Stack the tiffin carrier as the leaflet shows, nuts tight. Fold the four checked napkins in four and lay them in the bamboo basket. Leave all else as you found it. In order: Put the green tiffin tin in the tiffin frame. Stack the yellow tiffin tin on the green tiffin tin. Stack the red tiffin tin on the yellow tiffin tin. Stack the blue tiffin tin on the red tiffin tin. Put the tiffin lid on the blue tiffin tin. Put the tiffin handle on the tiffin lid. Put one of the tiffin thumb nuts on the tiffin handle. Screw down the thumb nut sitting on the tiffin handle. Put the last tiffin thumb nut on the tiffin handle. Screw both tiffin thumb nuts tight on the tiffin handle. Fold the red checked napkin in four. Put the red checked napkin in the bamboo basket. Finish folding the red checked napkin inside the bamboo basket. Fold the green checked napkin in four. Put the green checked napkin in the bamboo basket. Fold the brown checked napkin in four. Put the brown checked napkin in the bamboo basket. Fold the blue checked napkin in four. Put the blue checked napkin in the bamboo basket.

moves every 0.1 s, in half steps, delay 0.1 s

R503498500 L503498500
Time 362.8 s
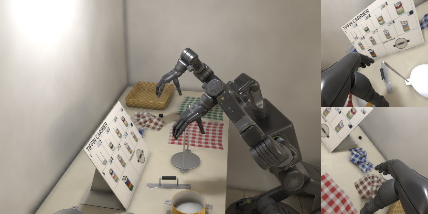C526 R512683661500600500401500483096t515488623i521606624m504606625r487607622l472604602e565678725 L529680556500600500599500517096t515512623i521394624m504394625r487393622l472396602e595670504

R503494500 L503494500
R506482499e495496496 L506484499e490500502
R507470501500500503500e497486495 L507470501500500503500e489492504
R508458499e501472496 L509458502e493480505
R507452501e504462495 L507452501e496470507
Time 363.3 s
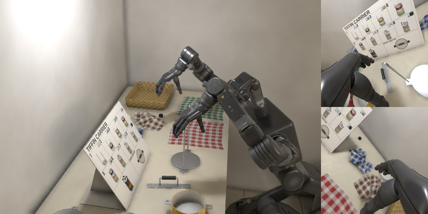C526 R513680661499600500401499483096t515488623i521606624m504606625r487607622l472604602e565675725 L530676556499600500599501517096t515512623i521394624m504394625r487393622l472396602e594668505

R506444499e506452492 L506444499e498462512
R503438500e508450491 L503438500e499458514
R503442500500500500500e508450491 L503442500499500502500e500458516
R500448500e508454494 L500448500e503460513
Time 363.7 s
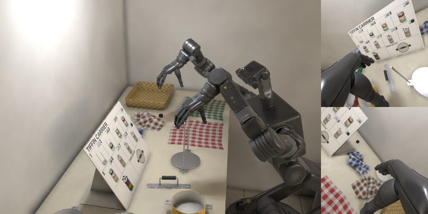C526 R514668662499600500401499483096t515488623i521606624m504606625r487607622l472604602e566665723 L531665556499600500599501517096t515512623i521394624m504394625r487393622l472396602e594659507

R500454500e511454496 L501454498e505460509
R501452498e513452497 L503454500e508458509
R503452500e513452497 L503452500e507458511
R503450500e512452495 L503450500e504458511
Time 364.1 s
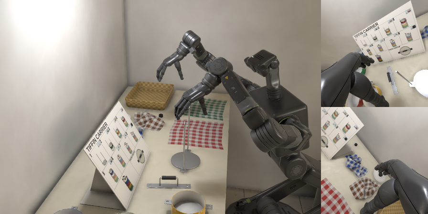C526 R514659662499600500401499483096t515488623i521606624m504606625r487607622l472604602e569655722 L531656556499600500599502517096t515512623i521394624m504394625r487393622l472396602e596651509

R501454498e511454496 L500454500e507460511
R501458498e509456495 L500458500e505462509
R500456500e509456495 L500458500e505460509
R500450500e511452496 L501452498e507458511
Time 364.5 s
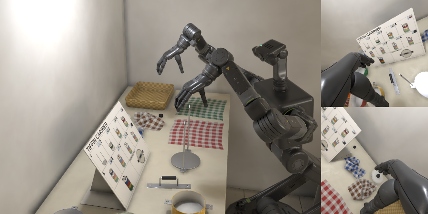C526 R513650662499600500401499483096t515488623i521606624m504606625r487607622l472604602e571646721 L531647556499600500599501517096t515512623i521394624m504394625r487393622l472396602e597643511

R501454498e509452495 L501454498500500500500e504460511
R501458498e509456495 L501456498e502462510
R501456498e509454495 L500456500e504460511
R500458500e507458495 L500458500e502464510
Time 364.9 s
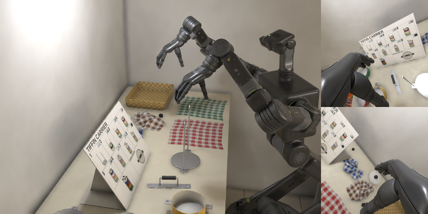C526 R513641662499600500401499483096t515488623i521606624m504606625r487607622l472604602e573637720 L530638556499600500599501517096t515512623i521394624m504394625r487393622l472396602e598635513

R500456500e507456495 L500458500e501464511
R500452500e507454495 L501454498501500498500e501462511
R501452498500500500500e508452494 L501454498e501460511
R501458498e505458494 L501458498e500466510
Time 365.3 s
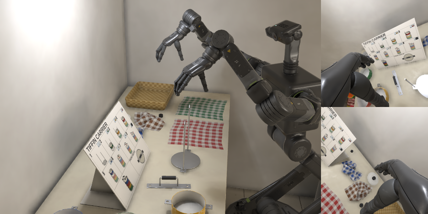C526 R513633662499600500401499483096t515488623i521606624m504606625r487607622l472604602e574628719 L530630556500600500599500517096t515512623i521394624m504394625r487393622l472396602e598628515

R500460497e504460493 L498458499e498468512
R498462499500500500500e502464494 L500464500e497472510
R500468500e503466497 L500468500e495476509
R502476501e503472500 L501476498e495484506
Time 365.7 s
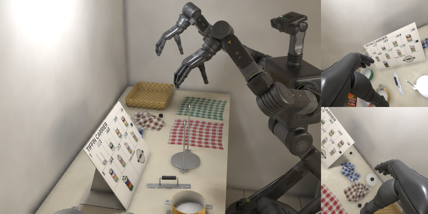C526 R512626661499600500401499483096t515488623i521606624m504606625r487607622l472604602e575620718 L530623556500600500599500517096t515512623i521394624m504394625r487393622l472396602e598622517

R503484500500500500500e500482500 L501484498e492494506
Le493502505
R501496498 L502498501500500500500
L503500500
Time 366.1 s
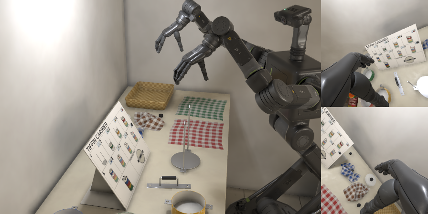C526 R512624661500600500401500483096t515488623i521606624m504606625r487607622l472604602e575619719 L529620556500600500599500517096t515512623i521394624m504394625r487393622l472396602e597622517

R503494500500500500500
hold
hold
B502504497
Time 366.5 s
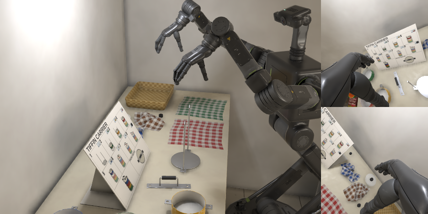C526 R512624661500600500401500483096t515488623i521606624m504606625r487607622l472604602e575619718 L529620556500600500599500517096t515512623i521394624m504394625r487393622l472396602e597622517

B505513492
B510523485
B514533479
B518541474
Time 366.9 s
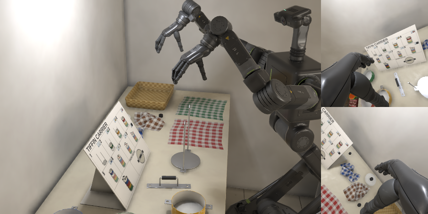C526 R512624660500600500401500486096t515488623i521606624m504606625r487607622l472604602e576618712 L526620554500600500599500514096t515512623i521394624m504394625r487393622l472396602e591622510

B522549469
B525554465
B526558462
B528562460
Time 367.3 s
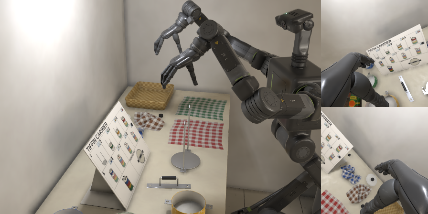C526 R510623650500600500400500495096t515488623i521606624m504606625r487607622l472604602e580618696 L514620543500600500600500505096t515512623i521394624m504394625r487393622l472396602e574622494

B529562460
B529562460
B527560461
B525557463
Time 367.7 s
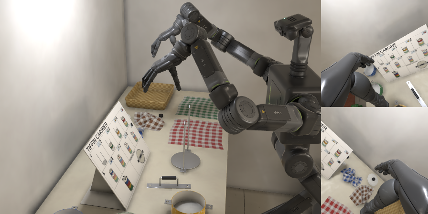C526 R506624639500600500400500507096t515488623i521606624m504606625r487607622l472604602e581619677 L497620532500600500600500493096t515512623i521394624m504394625r487393622l472396602e551622477

B524553466
B521547469
B517539475
B513529481
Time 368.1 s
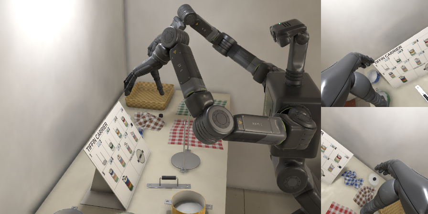C526 R502623630500600500401500517096t515488623i521606624m504606625r487607622l472604602e581619662 L483621525500600501599500483096t515512623i521394624m504394625r487393622l472396602e533622466

B509520487
B504510493
hold
hold
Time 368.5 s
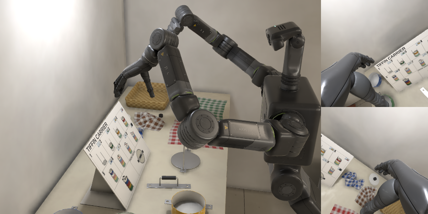C526 R500624628500600500402500520096t515488623i521606624m504606625r487607622l472604602e581619659 L478621523500600500598500480096t515512623i521394624m504394625r487393622l472396602e527622463

hold
hold
hold
hold
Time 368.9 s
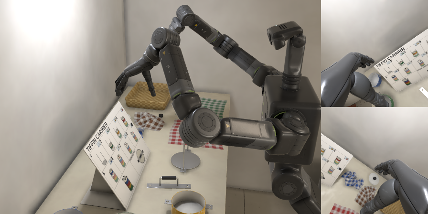C526 R501623629500600500402500520096t515488623i521606624m504606625r487607622l472604602e580619658 L479620524500600500598500480096t515512623i521394624m504394625r487393622l472396602e527622463

hold
hold
hold
hold
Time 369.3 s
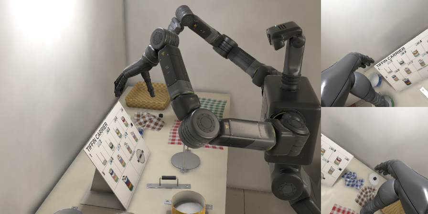C526 R501624628500600500402500520096t515488623i521606624m504606625r487607622l472604602e580618658 L478620524500600500598500480096t515512623i521394624m504394625r487393622l472396602e527622463

L503500497m500501500r500501500
L503506487500492500500t500494501i500506501m500506500r500506500l500504502e505496488
L506516474500484500500t500489501i500511501m500512500r500512500l500509504e511492470
L509526461500474500500t500489501i500512501m500512500r500512500e518490456
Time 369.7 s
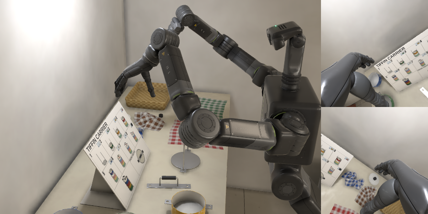C526 R501624628500600500402500520096t515488623i521606624m504606625r487607622l472604602e580619658 L478621522500600500599500483096t515509624i521398625m504397625r488397622l472398603e528621460

L509534451500468500500t500487500i500512500m500512500r500512500e524490445
L510542446500464500500t500488500i500511500m500512500r500512500l501505503e523492449
L509546448500464500500t500492500i500505500m500507500r500506500l501508503e524494452
L508552452500464500500t500489500i500505500r500506500l500510503e520500460
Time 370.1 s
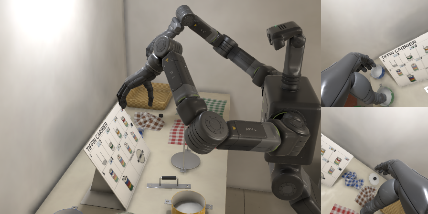C526 R501623628500600500402500520096t515488623i521606624m504606625r487607622l472604602e580618658 L480629513500600500600500504065t515493624i521413626m504413625r488413622l472406607e533620450

L507552454500464500500t500498500i500501500m500502500r500502500l500506501e516508464
L507554457500464500500t500495500i500503500r500504500l500504500e516502471
L507556459500464500500t501481497i500511499m500508499e514504473
L506560461500464500500t500498500i500501500m500501500e511504480
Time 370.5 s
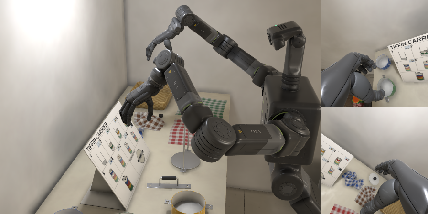C526 R501624628500600500402500520096t515488623i521606624m504606625r487607622l472604602e580619658 L481640505500600500596500529056t515487624i521416626m504416625r488417622l473415609e536620444

L505562463500464500500t500504500i501500500m500501500e510506482
L504564467500464500500i500496500e506510487
L504564470500464500500e502506494
L503566474498464499500e500506497
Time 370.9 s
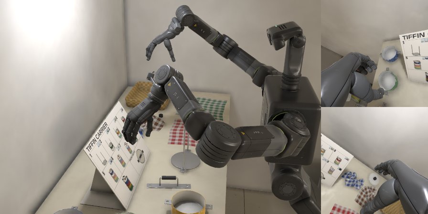C526 R501624628500600500402500520096t515488623i521606624m504606625r487607622l472604602e580619658 L482652498499600501586500551054t515487624i521418625m504418625r488418622l473416609e538622441

L502568476498464499500e496508502
L501570480500468500500e492520504
L498574483500470500500e489530504
L495576483500474500500e490532502
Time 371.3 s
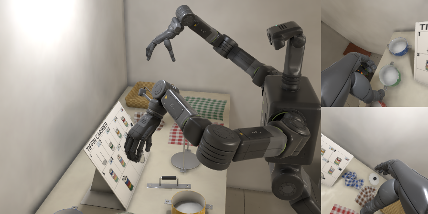C526 R501623628500600500402500520096t515488623i521606624m504606625r487607622l472604602e580618658 L482666493500600500572500570055t515488624i521418625m504418625r488418622l473416609e537626441

L494578482500476500500e488530508
L493584484500478500500
L491588485500478500500
L489592486500478500500
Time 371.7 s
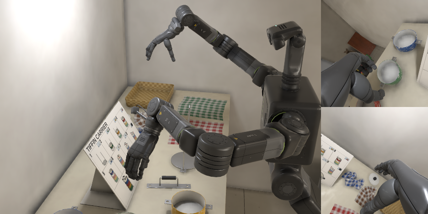C526 R501623628500600500402500520096t515488623i521606624m504606625r487607622l472604602e580618658 L480683490500600500559500580055t515488624i521418625m504418625r488418622l473416609e535632442

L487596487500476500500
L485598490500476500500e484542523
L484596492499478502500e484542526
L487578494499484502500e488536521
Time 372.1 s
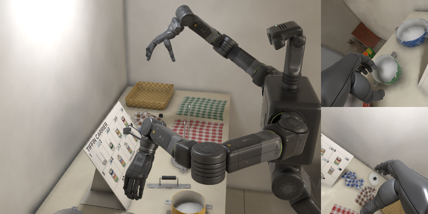C526 R501624628500600500402500520096t515488623i521606624m504606625r487607622l472604602e580618658 L477702488501600500546500589055t515488624i521418625m504418625r488418622l473416609e531641446

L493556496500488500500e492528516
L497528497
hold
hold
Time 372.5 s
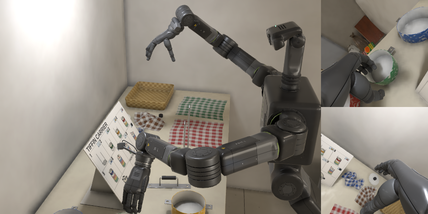C526 R501623628500600500402500520096t515488623i521606624m504606625r487607622l472604602e580618658 L475712487501600500539500592055t515488624i521418625m504418625r488418622l473416609e530645449

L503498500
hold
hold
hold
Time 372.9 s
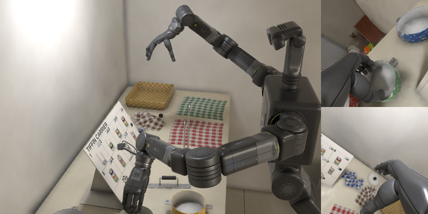C526 R501623628500600500402500520096t515488623i521606624m504606625r487607622l472604602e580618658 L475712487500600500539500592055t515488624i521418625m504418625r488418622l473416609e530645449

L501496498
hold
hold
L503496500
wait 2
L515500513
L528502526
L540508540
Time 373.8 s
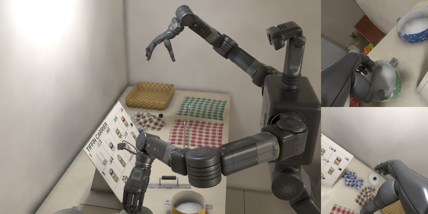C526 R501623628500600500402500520096t515488623i521606624m504606625r487607622l472604602e580618658 L477712488500600500539500592055t515488624i521418625m504418625r488418622l473416609e530645449

L541516541500502500500
L533526532
L520532516
L509544505
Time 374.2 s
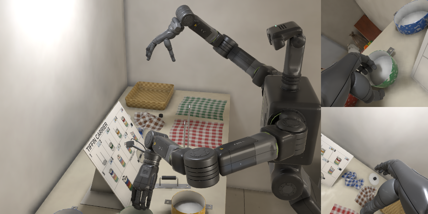C526 R501623628500600500402500520096t515488623i521606624m504606625r487607622l472604602e580618658 L483716495500600500540500592055t515488624i521418625m504418625r488418622l473416609e529648452

L503554500e498520509
L501552498
L500540500
L501522498
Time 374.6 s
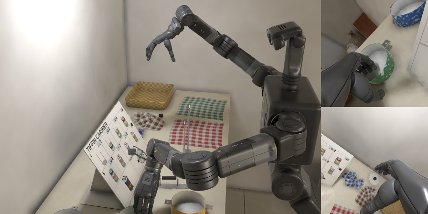C526 R501624628500600500402500520096t515488623i521606624m504606625r487607622l472604602e580619658 L484726496500600500540500592055t515488624i521418625m504418625r488418622l473416609e528652454

hold
L503498500
hold
hold
Lt500494500i500505500m500505500r500505500l500506500
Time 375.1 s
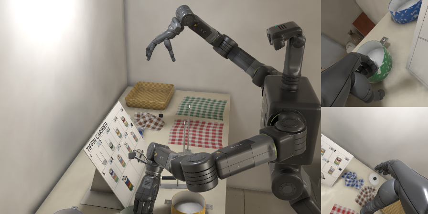C526 R501623628500600500402500520096t515488623i521606624m504606625r487607622l472604602e580619658 L484728496500600500540500592055t515488624i521418625m504418625r488418622l473416609e529653454

hold
Li500505500m500505500r500505500l500506500
Lt500496500i500505500m500505500r500505500l500506500
Lt500497500i500505500m500505500r500505500l500506500
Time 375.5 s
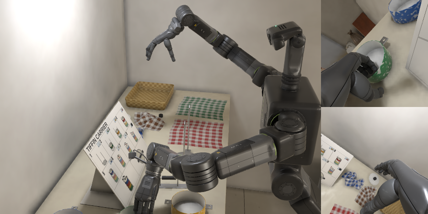C526 R501623628500600500402500520096t515488623i521606624m504606625r487607622l472604602e580619658 L484728496500600500540500592043t515482624i521424625m504424625r488424622l473423609e529653454

Lt500497500i500505500m500505500r500505500l500505500
Lt500496500i500504500m500505500r500505500l500505500
Li500504500m500505500r500505500l500499500
L501498498t500496500i500504500m500505500r500505500
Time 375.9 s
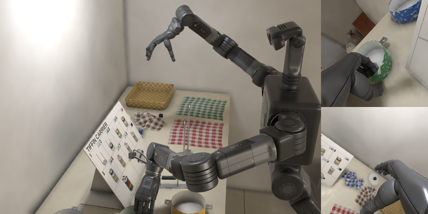C526 R501623628500600500402500520096t515488623i521606624m504606625r487607622l472604602e580619658 L484728496500600500540500592033t515478624i521430625m504430625r488430622l473428609e529653454

Lt500496500i500504500m500505500r500505500l500498500
Lt499496500i500504500m500505500r500505500
Lt499496500i500504500m500505500r500505500
Lt500496500i500504500m500505500r500505500
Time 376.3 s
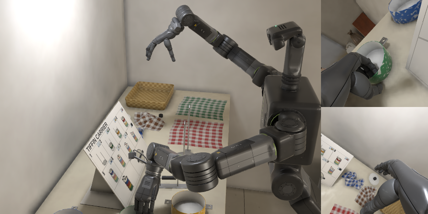C526 R501623628500600500402500520096t515488623i521606624m504606625r487607622l472604602e580619658 L484728496500600500540500592023t515474624i521435625m504436625r488436622l473426609e529653454

Lt500496500i500504500m500505500r500505500
Lt500496500i500504500m500505500r500505500
Lt500496500i500505500m500505500r500505500
Lt500496500i500505500m500505500r500500499
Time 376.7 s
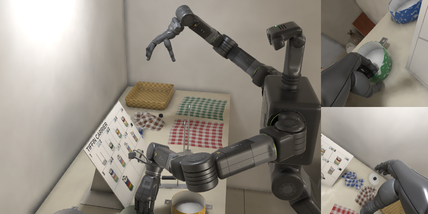C526 R501623628500600500402500520096t515488623i521606624m504606625r487607622l472604602e580619658 L484728496500600500540500592013t515469624i521440625m504442625r488442622l473426609e529653454

Lt500496500i500505500m500505500r500498500
Lt500496500i500505500m500505500r500498500
Lt500496500i500505500m500504500
Lt500496500i500505500
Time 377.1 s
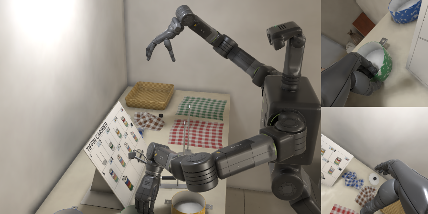C526 R501623628500600500402500520096t515488623i521606624m504606625r487607622l472604602e580619658 L484728496500600500540500592003t515465624i521445626m504448626r488440622l473426609e529653454

Lt500499500m500501500
Lt501486495i500507497m500505497r500502499l500501500
Lt503472487i499514493m500509495r500504499l500502500
Lt505462479i498519489m501512493r500505498
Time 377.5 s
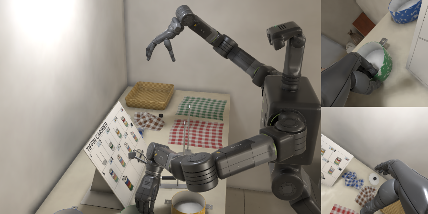C526 R501623628500600500402500520096t515488623i521606624m504606625r487607622l472604602e580619658 L484728496500600500540500592000t516462624i521449625m504448625r488442621l472427609e529653454

Lt503471485i498515492m501510494r500503499l500502500
Lt502476489i498513494m501509496
Ll500502500
Lm501508496
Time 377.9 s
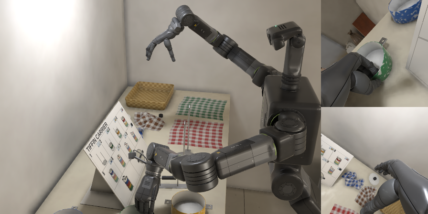C526 R501623628500600500402500520096t515488623i521606624m504606625r487607622l472604602e580619658 L484728496500600500540500592000t516461624i521448625m504449626r488443621l472429609e529653454

Lt502474487i499514493m501509494l500502500
Lm501509495
Lt502475488m500510495l500502500
Lt501472487i495515493
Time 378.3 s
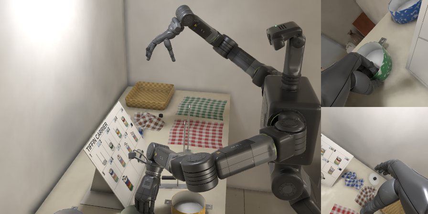C526 R501623628500600500402500520096t515488623i521606624m504606625r487607622l472604602e580619658 L484728496500600500540500592000t517462624i526450624m504449625r488444621l472431609e529653454

L501494498t501473488i494513494m500509496
L501484498l500502500
L501470498
L503452500
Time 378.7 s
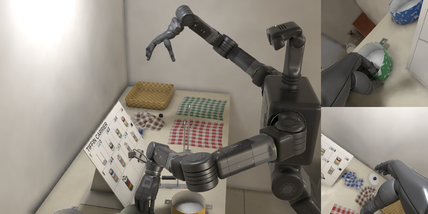C526 R501624628500600500402500520096t515488623i521606624m504606625r487607622l472604602e580619658 L483726496500600500540500592000t516462624i524449625m502449625r488444621l472433609e529652453

L503440500
L502434501t502470486i495517492m502511494l500502500
L501432498t502467483i495520490m503512493r501502499e501464493
L501434498t503464480i495522488m503513492r501503499
